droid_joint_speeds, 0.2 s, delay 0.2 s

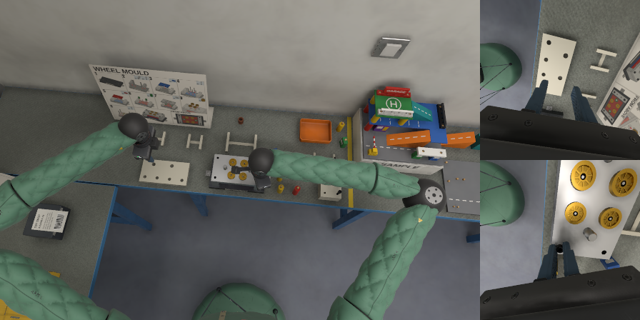R joints 97 40 -90 121 96 -91 156, 628 -77 98, 0 0 -100, 97 26 0, 12. L joints 128 54 -122 112 -71 82 134, 710 309 171, 0 -1 -100, 99 -10 0, 42. Torso joints 497. Base. Camera 280 -7 1248, 35 0 -94, 0 -100 0

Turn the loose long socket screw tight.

[0.00, 0.00, 0.00, 0.00, 0.00, 0.00, 0.00, 0.76, 0.00, 0.00, 0.00, 0.00, 0.00, 0.00, 0.00, 0.62, 0.000, 0.000, 0.000, 0.00]
